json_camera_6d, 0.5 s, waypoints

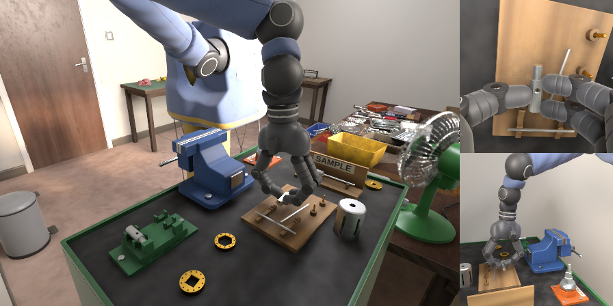R 122 100 574, 9 93 35, 79 15 -60, 8, tips 0 -16 159, 15 15 160, -15 15 160. Base. Camera 369, 1 -91 -42
{"arm": {"position": [0.122, 0.100, 0.574], "rotation": [0.608, -0.330, 0.722, 0.789, 0.146, -0.597], "gripper": 0.008, "thumb": [0.000, -0.016, 0.159], "index": [0.015, 0.015, 0.160], "middle": [-0.015, 0.015, 0.160]}, "base": [0.000, 0.000, 0.000]}

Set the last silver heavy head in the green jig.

{"arm": {"position": [0.115, 0.069, 0.557], "rotation": [0.537, -0.334, 0.775, 0.839, 0.118, -0.531], "gripper": 0.000, "thumb": [0.000, -0.008, 0.154], "index": [0.015, 0.008, 0.157], "middle": [-0.015, 0.008, 0.157]}, "base": [0.000, 0.000, 0.000]}
